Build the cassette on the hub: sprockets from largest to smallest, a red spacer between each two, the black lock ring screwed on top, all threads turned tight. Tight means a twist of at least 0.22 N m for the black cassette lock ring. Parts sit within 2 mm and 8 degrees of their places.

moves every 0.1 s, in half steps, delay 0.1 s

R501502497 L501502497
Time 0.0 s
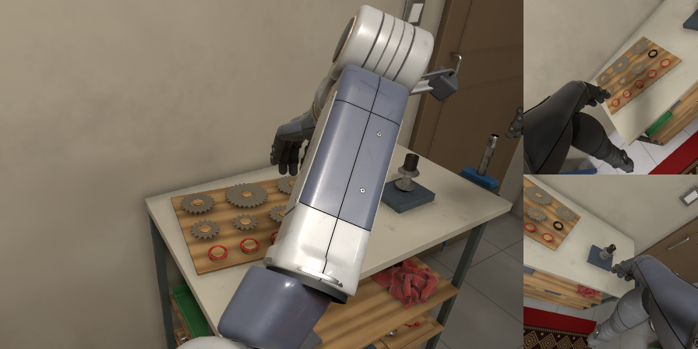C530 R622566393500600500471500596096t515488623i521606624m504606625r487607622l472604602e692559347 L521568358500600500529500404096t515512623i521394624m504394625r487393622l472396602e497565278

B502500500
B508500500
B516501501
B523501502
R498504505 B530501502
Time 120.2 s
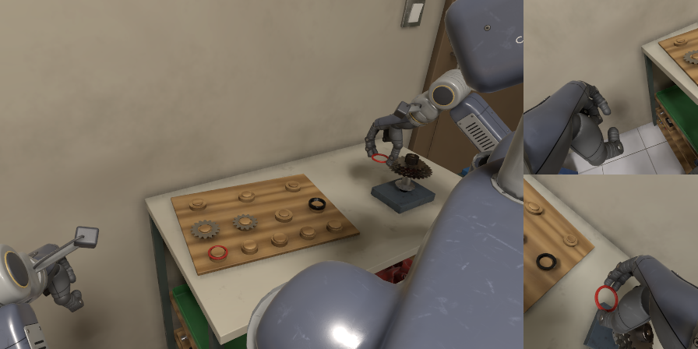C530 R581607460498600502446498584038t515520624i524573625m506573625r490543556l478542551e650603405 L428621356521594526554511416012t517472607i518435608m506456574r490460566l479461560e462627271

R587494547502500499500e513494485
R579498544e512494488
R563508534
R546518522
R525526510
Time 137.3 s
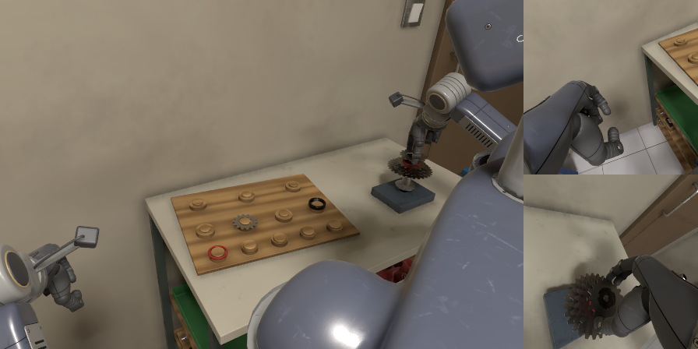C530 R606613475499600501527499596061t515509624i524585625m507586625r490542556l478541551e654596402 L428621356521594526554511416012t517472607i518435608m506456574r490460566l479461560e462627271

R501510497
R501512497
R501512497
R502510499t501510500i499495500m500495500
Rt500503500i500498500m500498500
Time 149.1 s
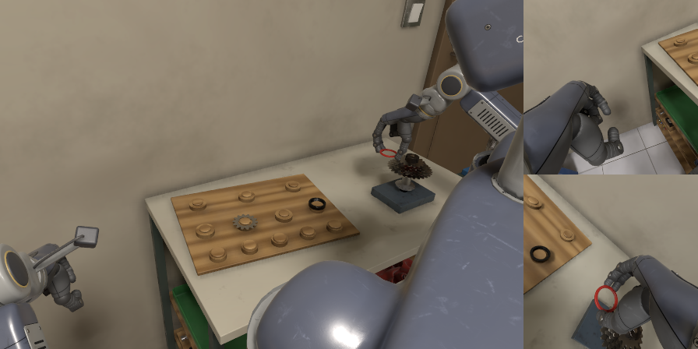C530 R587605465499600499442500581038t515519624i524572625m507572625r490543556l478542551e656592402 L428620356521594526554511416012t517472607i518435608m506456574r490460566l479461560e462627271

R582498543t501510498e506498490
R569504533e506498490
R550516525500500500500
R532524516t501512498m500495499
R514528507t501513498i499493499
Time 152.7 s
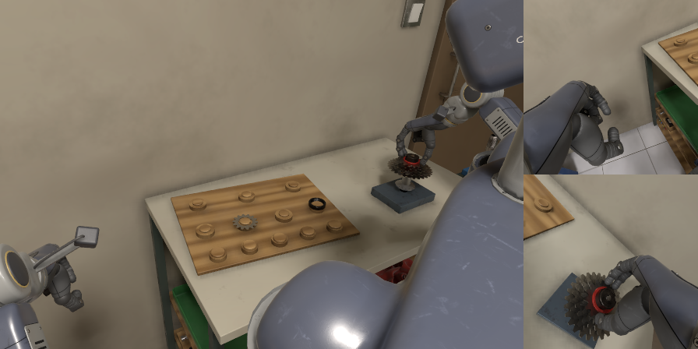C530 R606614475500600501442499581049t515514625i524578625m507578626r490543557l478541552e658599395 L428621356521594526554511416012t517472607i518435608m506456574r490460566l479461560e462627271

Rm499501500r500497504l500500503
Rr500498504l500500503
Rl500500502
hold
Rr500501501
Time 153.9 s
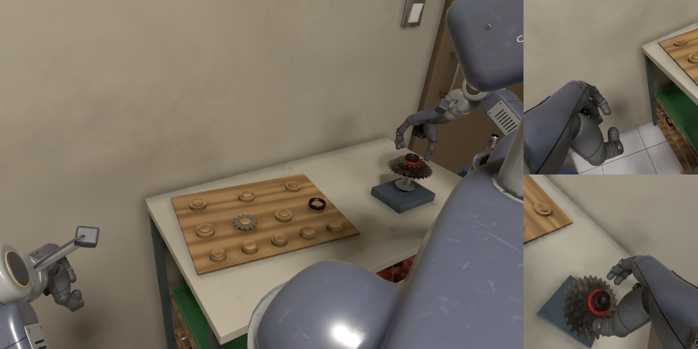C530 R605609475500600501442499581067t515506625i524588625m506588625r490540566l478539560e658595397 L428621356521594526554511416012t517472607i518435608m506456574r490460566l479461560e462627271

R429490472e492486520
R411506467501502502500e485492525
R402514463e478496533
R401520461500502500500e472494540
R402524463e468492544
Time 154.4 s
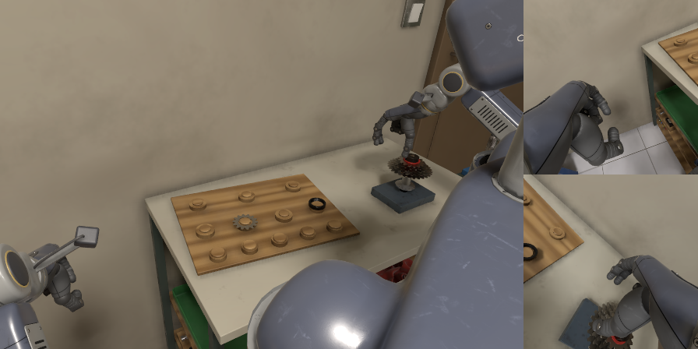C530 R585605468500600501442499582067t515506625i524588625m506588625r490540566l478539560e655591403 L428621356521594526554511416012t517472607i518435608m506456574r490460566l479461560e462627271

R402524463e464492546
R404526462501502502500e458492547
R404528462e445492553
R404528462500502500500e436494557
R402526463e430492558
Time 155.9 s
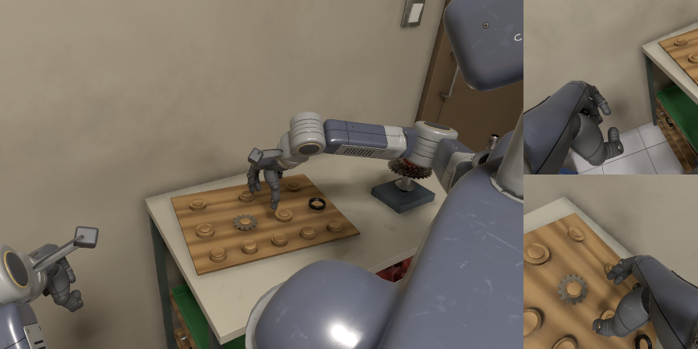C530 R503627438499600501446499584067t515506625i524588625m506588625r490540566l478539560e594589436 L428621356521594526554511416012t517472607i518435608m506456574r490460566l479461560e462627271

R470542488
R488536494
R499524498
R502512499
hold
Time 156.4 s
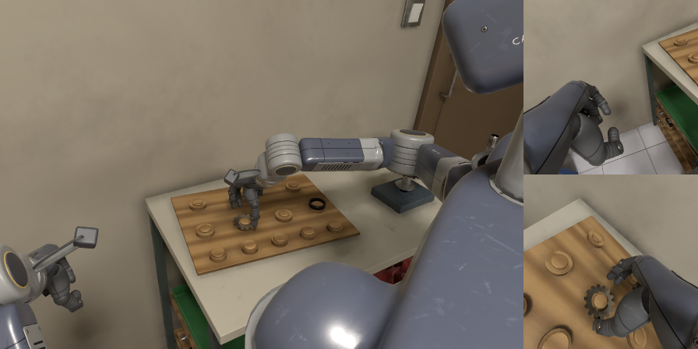C530 R495636435499600501446499584067t515506625i524588625m506588625r490540566l478539560e585593435 L428621356521594526554511416012t517472607i518435608m506456574r490460566l479461560e462627271

hold
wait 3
R504500500
hold
hold
hold
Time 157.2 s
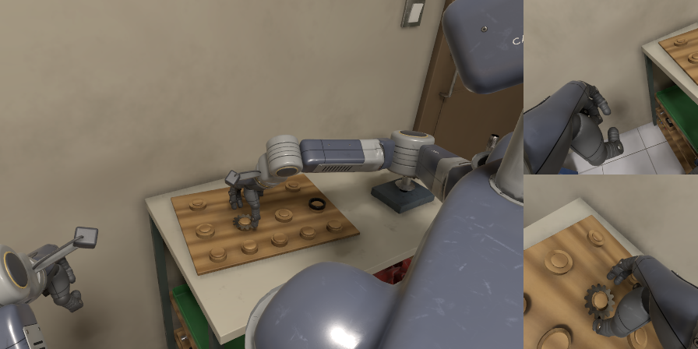C530 R495636435499600501446498584067t515506625i524588625m506588625r490540566l478539560e586593435 L428621356521594526554511416012t517472607i518435608m506456574r490460566l479461560e462627271

R502508499500502500500
R502516499
R502520499
R501520502
R503518501
R502512499
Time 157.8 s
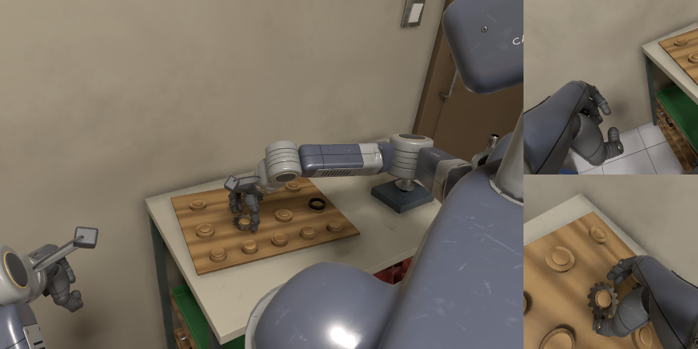C530 R495640435499600501447499585067t515506625i524588625m506588625r490540566l478539560e585595434 L428621356521594526554511416012t517472607i518435608m506456574r490460566l479461560e462627271

R502506499
hold
hold
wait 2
Rt500504500i500495500m500496500
Rt500505500i500494500m500495500
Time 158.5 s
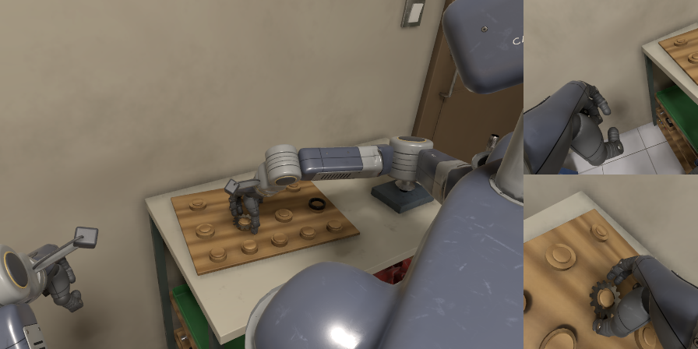C530 R495642435499600501447499585067t515506625i524588625m506588625r490540566l478539560e586596434 L428621356521594526554511416012t517472607i518435608m506456574r490460566l479461560e462627271

Ri500494500m500495500
Rt500504500i500495500m500495500
Rt500504500i500496500m500495500
Rt500499500i500499500m500499500
Rt500505500i499498500m500499499r500500499l501500499
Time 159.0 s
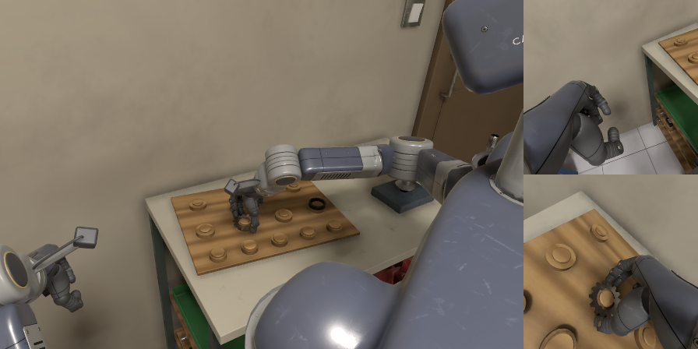C530 R495642435499600501447499585056t515510625i524581625m506581626r490540566l478539560e586596434 L428621356521594526554511416012t517472607i518435608m506456574r490460566l479461560e462627271

Rt501510499i499496500m500497499r500500497l501501498
Rt501514499i499494500m500495499l501501497
Rt501512499m500494499r500500497
Rt500513499i500491499m500492499r500500497l500500498
Rr500500497l500500498
Rm500493499r500500497l500500498
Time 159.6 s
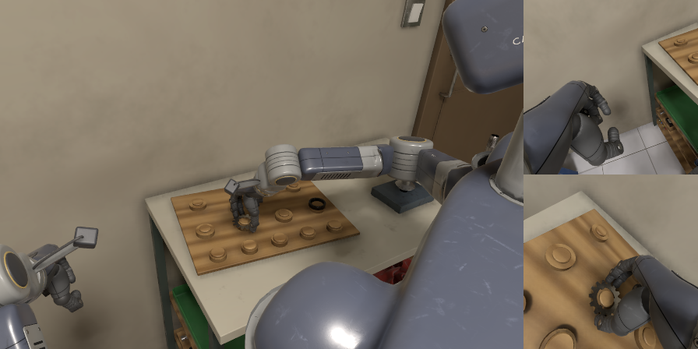C530 R495642435499600501447499585053t515512624i524580625m506580625r490540562l479540556e586596434 L428621356521594526554511416012t517472607i518435608m506456574r490460566l479461560e462627271

Rm500494499r500500497l501501498
R502496499
R503490501t502513498i499493499m500495499r500501497l500501498
R503480501e497480504
R505472502t501510499i499496500m500494499l500500498
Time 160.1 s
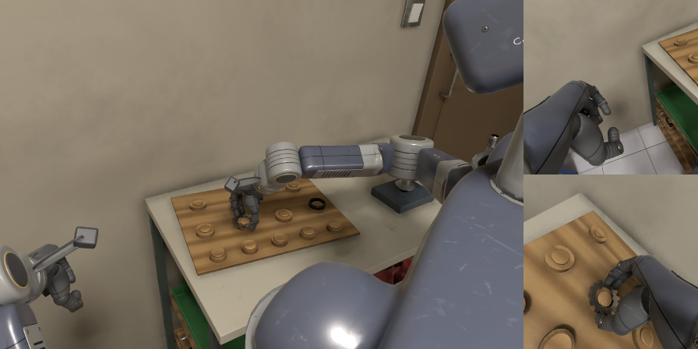C530 R495640435499600501447498585048t515515624i524577625m506579625r490541558l479541553e586596434 L428621356521594526554511416012t517472607i518435608m506456574r490460566l479461560e462627271

R515454504t500506500i499496500m500495499r499501499l500501498
R533442509t499504500i500497500m500496499r499502500l500501500
R559448521500498500500t499503500i500498500r499501501l500500501
R583462529500496500500t500503500i500499500m501497500r500500503l501499503e583482502
R593472533500496500500t500502500m501498500r500499503l501498503e600486496
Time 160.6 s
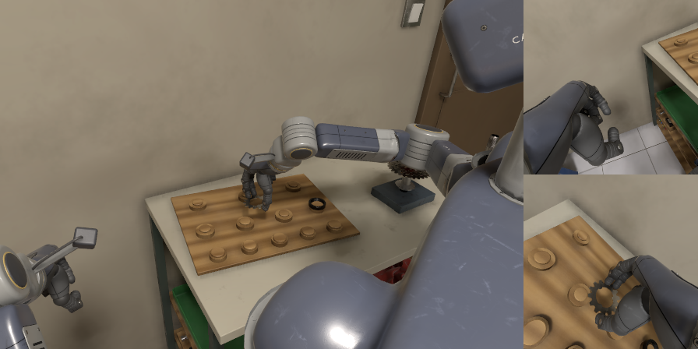C530 R504627439499600501446498584048t515514624i524576625m506579625r490542558l478541552e593590435 L428621356521594526554511416012t517472607i518435608m506456574r490460566l479461560e462627271

R595476532500494500500r500499503l501499503e602494487
R595476532499494498500t500502500r500499503l500499503e599496479
R596476534499494498500e599500470
R596476534500496500500t500499500i500503500m500502500r500499505l500499504e591502463
R591478532500496500500r500499503e583502460
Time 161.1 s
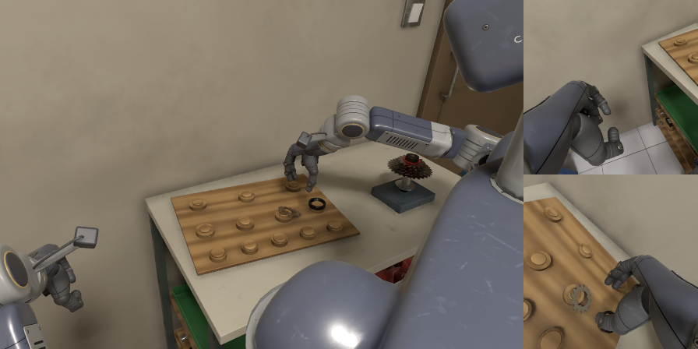C530 R531619448499600501442498581046t515516624i524576625m507577625r490541562l478539557e621588431 L428620356521594526554511416012t517472607i518435608m506456574r490460566l479461560e462627271

R557486517r500500502l500500502e548500475
R518496505r500500501e514498493
R500502500
Rr500500501
hold
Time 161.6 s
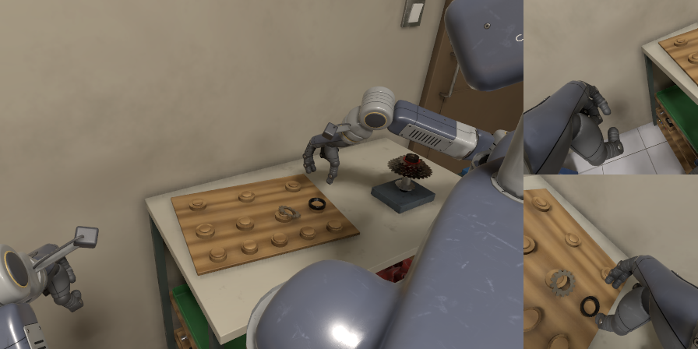C530 R540617452499600501441498580049t515515624i524579625m507579625r490540566l478539559e633589425 L428621356521594526554511416012t517472607i518435608m506456574r490460566l479461560e462627271

Rt500499500i500502500m500501500
R496506497499500503500t500491500i500510500m500509500
R487516495498500505500
R475528494493502512500
R463540491485506520500i500502500
R458548491481506525500
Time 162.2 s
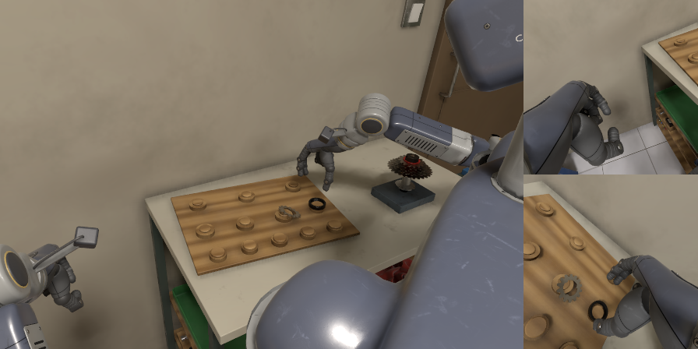C530 R536621451492600497442498581067t514506624i524588625m507588625r490540566l478539559e631593425 L428621356521594526554511416012t517472607i518435608m506456574r490460566l479461560e462627271

R457550489480506527500
R467548491483506526500e495554480
R478546495487504519500e501544479
R489538496493502512500
R496526497
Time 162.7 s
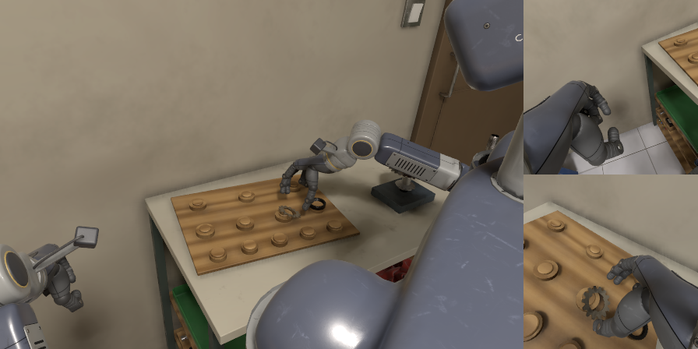C530 R526634448471594482446499584067t515506624i524588625m507588625r490540566l478539559e629608420 L428621356521594526554511416012t517472607i518435608m506456574r490460566l479461560e462627271

R502514499
hold
hold
R498508496
R496516495
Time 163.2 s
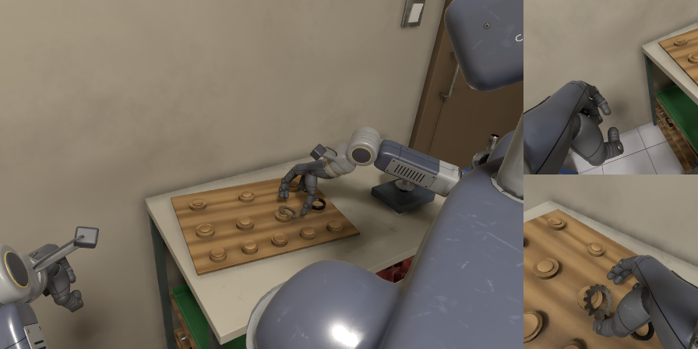C530 R525636448470594482446499584067t515506624i524588625m507588625r490540566l478539559e630611418 L428621356521594526554511416012t517472607i518435608m506456574r490460566l479461560e462627271

R495522494
R495522494
R496518495
R498514496
R499508498
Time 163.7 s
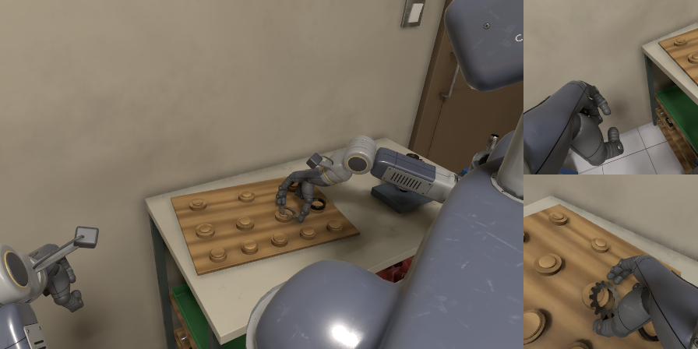C530 R524641447470594482446499584067t515506624i524588625m507588625r490540566l478539559e629614417 L428621356521594526554511416012t517472607i518435608m506456574r490460566l479461560e462627271

hold
R502502499
Rm499501500
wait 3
R499504498
hold
Rm500501500
hold
hold
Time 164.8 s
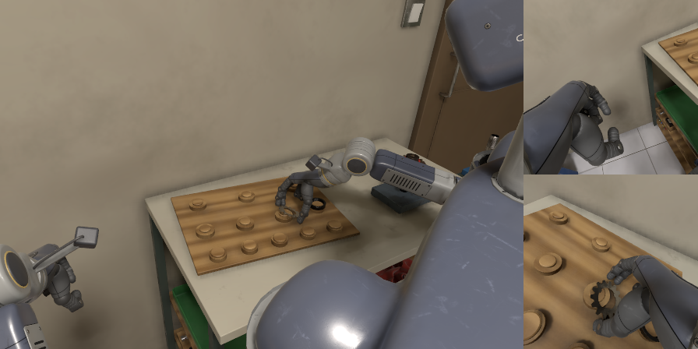C530 R523642447470594483446498584068t515506624i524588625m506588625r490540566l478539559e628615417 L428621356521594526554511416012t517472607i518435608m506456574r490460566l479461560e462627271

R502502499t500505500i500495500m500495500
hold
Ri500495500
Rt500504500i500495500m500495500
Rt500504500i500495500m500495500
Rt500504500
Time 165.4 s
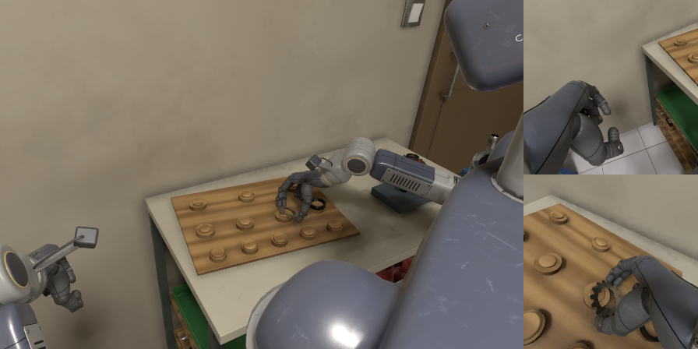C530 R524642447470594482446498584057t515511624i524582625m506583625r490540566l478539559e628615417 L428621356521594526554511416012t517472607i518435608m506456574r490460566l479461560e462627271

Ri500499500m500500501
Rt501508500i499497500m500498500r500501498l501500498
Rt501513499i499494500m500496500r500500497
Rm500495499l501501497
Rt501513498i499492499m500493499r500500497
Ri499491499r500500497l501500498
Rr500500497l500500498
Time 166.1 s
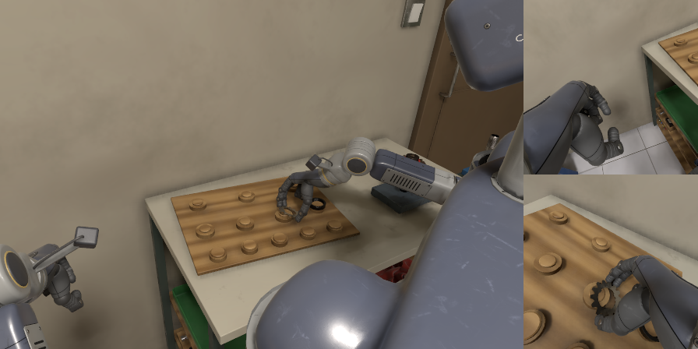C530 R524642447470594482446498584054t515513624i524581625m506582625r490540562l479540556e628615417 L428621356521594526554511416012t517472607i518435608m506456574r490460566l479461560e462627271

Rt501513499i500492499r500500497l500500498
hold
Rt500507500i500496500m500497500r500500499
Rt500501500i499500500m500501500r500500501l500500501
Rt500499500i499502500m500502500
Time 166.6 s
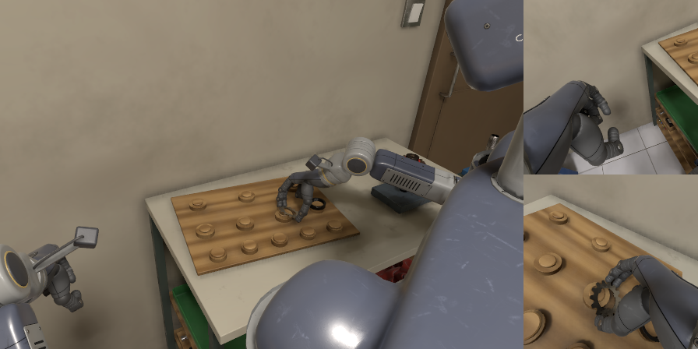C530 R524642447470594482446498584054t514512624i524581625m507581625r490540560l479540554e628615417 L428621356521594526554511416012t517472607i518435608m506456574r490460566l479461560e462627271

Rt500498500i499503500m500503500
Rt500498500i500503500m500503500
hold
Rm500503500
hold
R502502499498500501500
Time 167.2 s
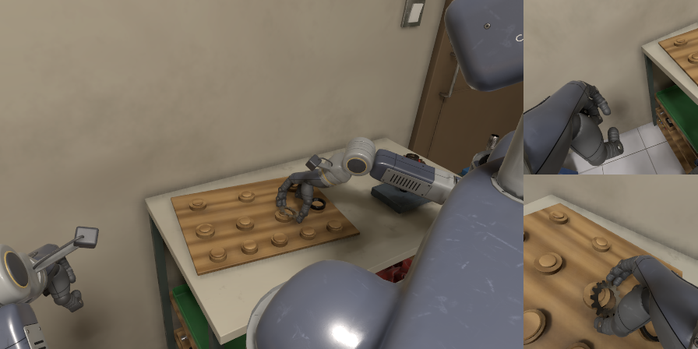C530 R524642447470594482446499584060t514509624i523585625m507585625r490540561l478540555e628615417 L428621356521594526554511416012t517472607i518435608m506456574r490460566l479461560e462627271

R502504499497500504500
hold
Rm500502501
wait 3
Rt501504500i500496500m499497501r500500505l501499505
Rt501505500i500495500m499495501
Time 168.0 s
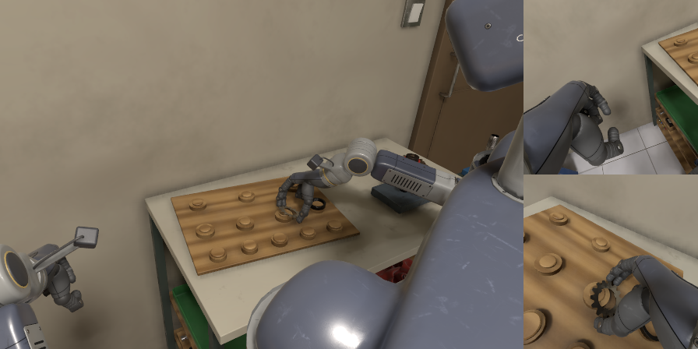C530 R524642447468593481446498584061t514509624i523585625m507585625r490540561l478540555e629616416 L428621356521594526554511416012t517472607i518435608m506456574r490460566l479461560e462627271

Ri500495500
R501504497t500499500i501500500m500495500l500500501
Rt500504500i500498500m500498500
Rt501510499i499496499m500497499r500501498l500500498
Rt501515499i499493500m500495499r500500497l501500497
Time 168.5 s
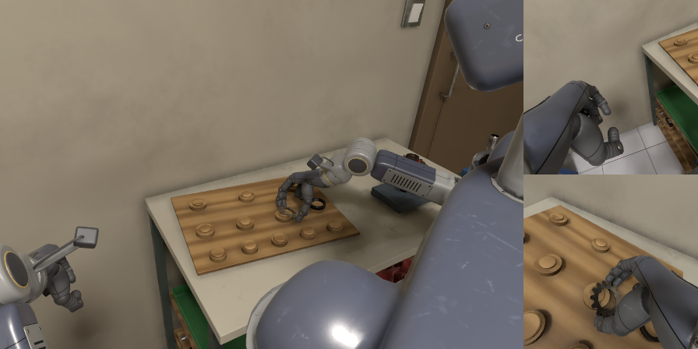C530 R523642447468593482446498584056t515511624i524582625m507583625r490540566l479539560e629615416 L428621356521594526554511416012t517472607i518435608m506456574r490460566l479461560e462627271

Rt501513499
Rt501513498i499491499m499493499r500500497l501500497
Ri499491499r500500497
Rt501512499l500500498
R502502499t500508499m500493500r500500497l500500498
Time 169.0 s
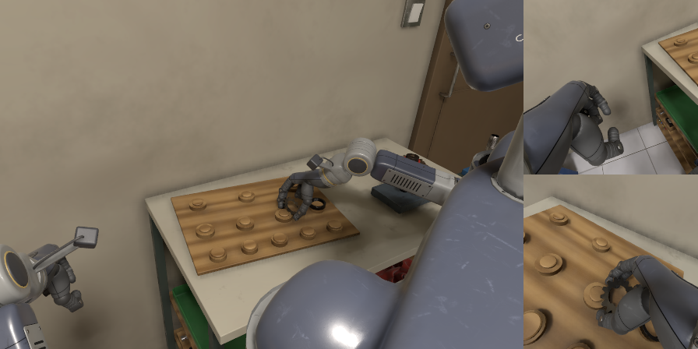C530 R523642447468593481446499584039t516523623i523575625m506578624r490540561l479539555e629615416 L428621356521594526554511416012t517472607i518435608m506456574r490460566l479461560e462627271

R502496499t499490502i501505501m500502502r500500505l500500504
R502488499t499488502
R501490497t499490501m500504501r499501504l500500504e502488508
R501496497r499500502l500500502
hold
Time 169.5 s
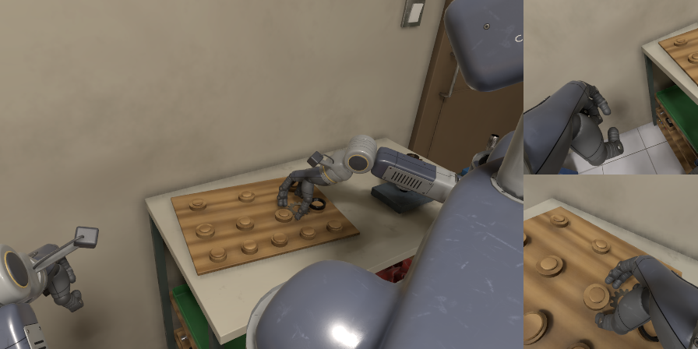C530 R524640447468593481446499584049t515515625i524579626m506579626r490540565l479539559e629614417 L428621356521594526554511416012t517472607i518435608m506456574r490460566l479461560e462627271

Rr500500501
R502496499
R502486499
R506478499505500493500
R512476501511500481500
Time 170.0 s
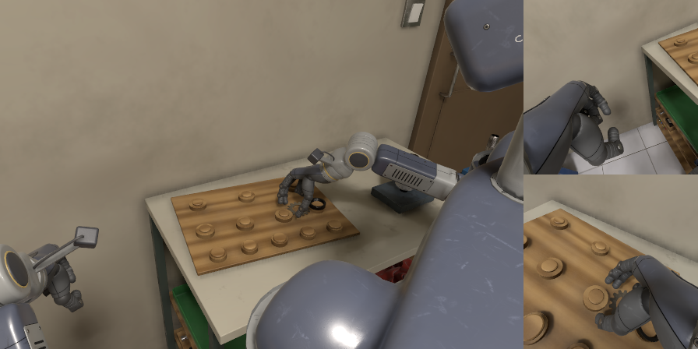C530 R524638447469593482446499584049t515514624i524579626m506579626r490540566l479539560e629613418 L428621356521594526554511416012t517472607i518435608m506456574r490460566l479461560e462627271

R517484503515500475500
R522492505517500474500
R527498505517502474500
R527500505517502474500e491456522
R521500503512500479500e491464518
